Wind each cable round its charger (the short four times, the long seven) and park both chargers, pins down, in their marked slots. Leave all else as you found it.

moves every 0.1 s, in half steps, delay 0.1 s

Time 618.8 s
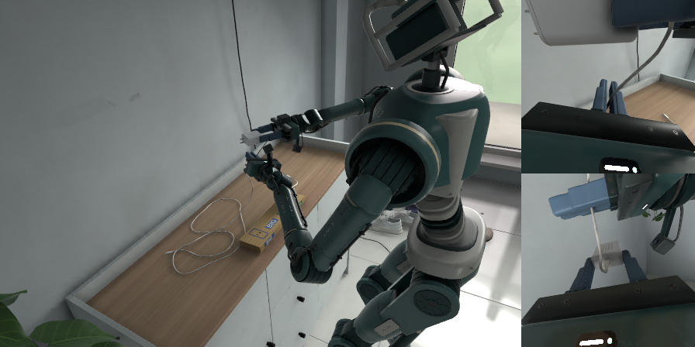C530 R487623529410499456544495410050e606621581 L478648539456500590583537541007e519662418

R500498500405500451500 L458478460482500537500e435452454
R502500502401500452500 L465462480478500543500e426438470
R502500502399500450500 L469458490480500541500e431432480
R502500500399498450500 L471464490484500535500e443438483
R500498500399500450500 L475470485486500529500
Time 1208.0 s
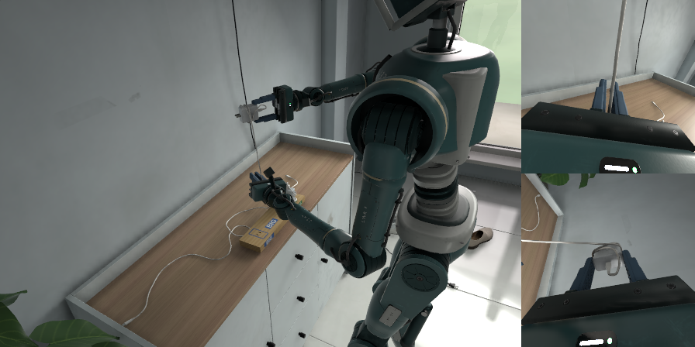C530 R487602529410501456500400499050e606599582 L484659524457501590589514543008e548651411

L504508492
L504508492
L504508492
L504508492
L502506492
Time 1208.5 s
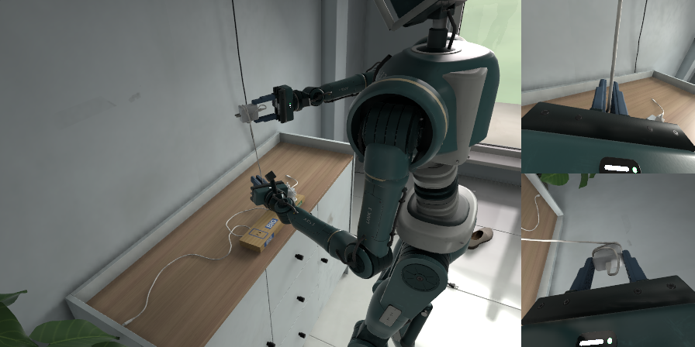C530 R487602529410501456500400499050e606599582 L484661522457501590589514543009e551651411

L504508492
L504508492
L504508492
L504508492
L504508492
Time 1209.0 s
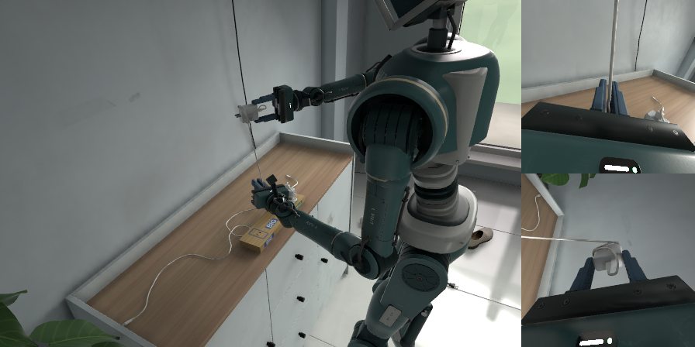C530 R487602529410501456499400499050e606599582 L485663520457501590589514543009e553651411

L504508492
L504508492
L504508492
L504508492
L504506492
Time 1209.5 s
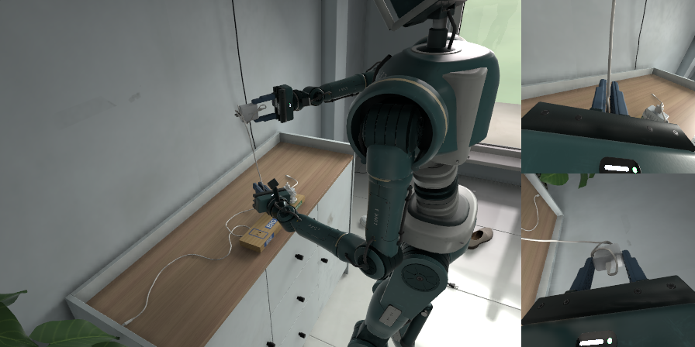C530 R487602529410500456500400499050e606599582 L486665518457501590589514543009e556651410

L504506492
L504506494
L504508494
L504508492
L504508492
